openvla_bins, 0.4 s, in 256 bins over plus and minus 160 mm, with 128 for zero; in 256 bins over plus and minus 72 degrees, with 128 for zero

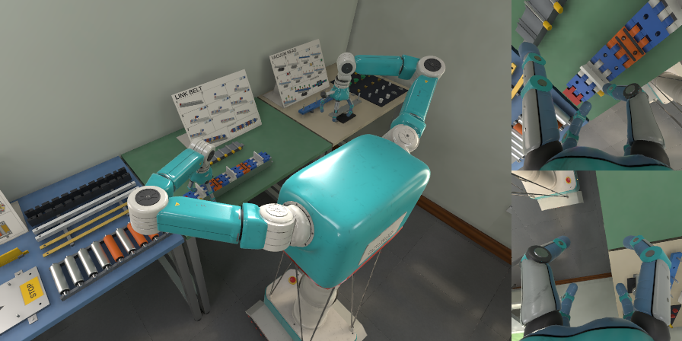R 344 -253 1275, 0 71 70, 28 -67 68, 96, tips 0 -55 123, 55 0 123, 0 54 123, -55 0 123. L -211 61 1125, -17 58 79, 75 -45 49, 28, tips 0 21 123, 91 0 113, 0 -20 123, -91 0 113. Base. Camera 951, 2 -72 -70

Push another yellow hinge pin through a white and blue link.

128 128 128 128 128 128 195 128 128 128 128 128 128 128 128 128 128 128 128 102 79 166 127 129 128 55 128 128 128 128 128 128 128 128 128 128 128 128 128 128 128
